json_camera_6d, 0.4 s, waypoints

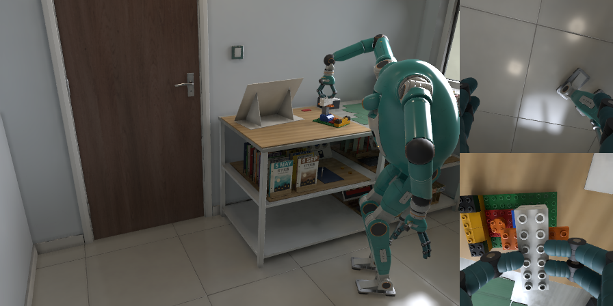R 605 -343 2282, 1 93 36, -68 -27 69, 19, tips 0 -21 128, 12 15 129, -12 15 129. L 778 397 1566, 0 92 39, -53 -33 78, 126, tips 0 75 145, 12 -74 147, -12 -74 147. Base. Camera 1480, 0 -93 -38
{"right": {"position": [0.605, -0.343, 2.282], "rotation": [-0.737, 0.250, -0.628, -0.676, -0.265, 0.688], "gripper": 0.019, "thumb": [0.000, -0.021, 0.128], "index": [0.012, 0.015, 0.129], "middle": [-0.012, 0.015, 0.129]}, "left": {"position": [0.778, 0.397, 1.566], "rotation": [-0.848, 0.205, -0.489, -0.530, -0.328, 0.782], "gripper": 0.126, "thumb": [0.000, 0.075, 0.145], "index": [0.012, -0.074, 0.147], "middle": [-0.012, -0.074, 0.147]}, "base": [0.000, 0.000, 0.000]}

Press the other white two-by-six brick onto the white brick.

{"right": {"position": [0.605, -0.326, 2.289], "rotation": [-0.737, 0.253, -0.627, -0.676, -0.261, 0.689], "gripper": 0.003, "thumb": [0.000, -0.016, 0.128], "index": [0.012, 0.013, 0.130], "middle": [-0.012, 0.013, 0.130]}, "left": {"position": [0.777, 0.396, 1.567], "rotation": [-0.848, 0.204, -0.490, -0.531, -0.330, 0.781], "gripper": 0.126, "thumb": [0.000, 0.075, 0.145], "index": [0.012, -0.074, 0.147], "middle": [-0.012, -0.074, 0.147]}, "base": [0.000, 0.000, 0.000]}
